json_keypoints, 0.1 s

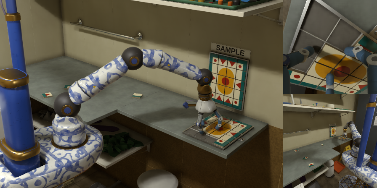R 582 -341 33, 11 -7 -99, 99 11 10, 70, tips 0 -43 146, 35 20 147, -39 23 147. Base. Camera -663 -1242 838, 62 68 -39, 74 -68 1
{"arm": {"points": [568.9, -333.2, 151.9, 537.6, -346.1, 28.3, 626.8, -336.3, 37.6], "thumb": [0.0, -43.0, 146.3], "index": [35.5, 20.2, 146.6], "middle": [-39.1, 23.0, 146.8]}, "base": [0.0, 0.0, 0.000]}

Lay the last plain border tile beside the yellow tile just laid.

{"arm": {"points": [571.2, -310.9, 166.6, 540.8, -327.4, 43.4, 627.4, -310.3, 51.7], "thumb": [0.0, -42.7, 146.9], "index": [36.0, 20.7, 146.6], "middle": [-37.4, 21.3, 146.9]}}
